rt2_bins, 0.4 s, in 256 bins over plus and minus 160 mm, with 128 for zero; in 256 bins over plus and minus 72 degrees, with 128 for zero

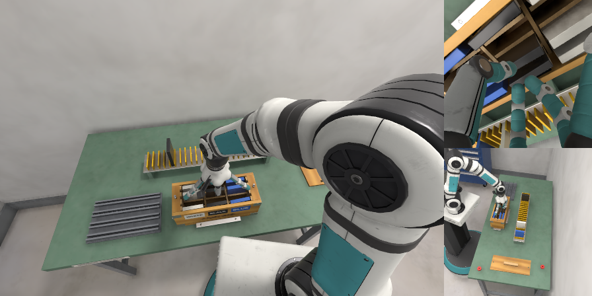R 360 259 158, 3 2 -100, 96 29 4, 17, tips 0 -16 146, 111 -36 131, 10 14 147, -9 14 146, -112 -37 130. Base. Camera 16 197 826, 61 7 -79, 12 -99 0

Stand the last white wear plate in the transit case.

0 176 108 151 127 128 168 210 128 126 128 127 128 129 129 130 128 127 130 128 128 128 128 128 128 128
